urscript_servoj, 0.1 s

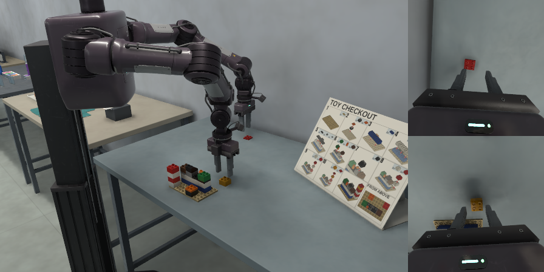R joints 84 3 -121 82 -58 -3 -55, 425 16 53, 0 0 -100, 71 -70 0, 44. L joints 85 43 -125 58 -55 16 -107, 550 416 64, -1 -1 -100, -61 -79 1, 44. Torso joints 871. Base. Camera 376 -1151 658, -1 93 -37, 100 -1 -7
servoj([1.4613, 0.0507, -2.1086, 1.4350, -1.0179, -0.0470, -0.9602]) # right
rq_move(152) # right
servoj([1.4903, 0.7585, -2.1803, 1.0190, -0.9540, 0.2814, -1.8635]) # left
rq_move(152) # left
set_torso([0.871])
set_base([0.000, 0.000, 0.0000])

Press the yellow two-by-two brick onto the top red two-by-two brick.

servoj([1.4621, 0.0520, -2.1081, 1.4382, -1.0185, -0.0479, -0.9589]) # right
servoj([1.4429, 0.7025, -2.1877, 0.8808, -0.9355, 0.3376, -1.9697]) # left
set_base([0.000, 0.000, 0.0002])
